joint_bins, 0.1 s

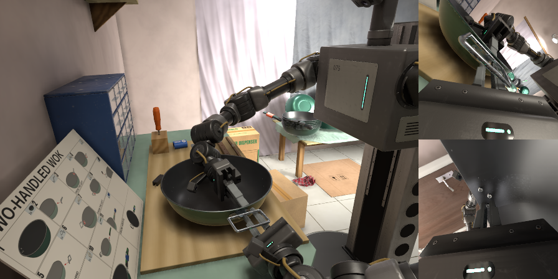R joints 70 -4 -81 51 -40 39 -37, 540 214 85, -29 92 -28, -8 -31 -95, 7. L joints 56 58 -93 86 17 56 -78, 529 243 72, 14 -99 5, -82 -9 57, 13. Torso joints 599. Base. Camera 699 729 475, -15 -92 -36, -98 18 -5

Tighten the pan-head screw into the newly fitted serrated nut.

128 128 128 128 128 128 128 0 127 127 130 126 125 132 138 30 128 128 128 128
